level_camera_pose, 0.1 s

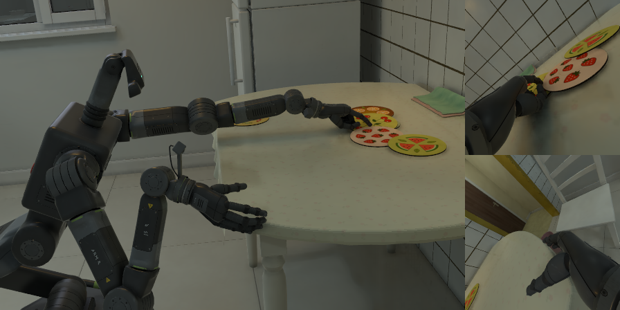R 3 534 1117, 89 24 38, 33 23 -92, 96, tips 15 -12 123, 21 106 124, 4 106 125, -13 107 122, -28 104 102. L 352 583 1682, 48 88 2, -88 48 -3, 0, tips 33 -78 94, 29 -110 121, 5 -40 64, -10 -38 59, -22 -38 54. Camera 1333, -3 35 94, 100 8 0
R501633529589524538533523408096t500500500i500500500m500500500r500500500l500500500 L588646670548588502412548497000t500500500i500500500m500500500r500500500l500500500

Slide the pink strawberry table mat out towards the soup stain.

L588646666548588499412548501000i500501500m500500501
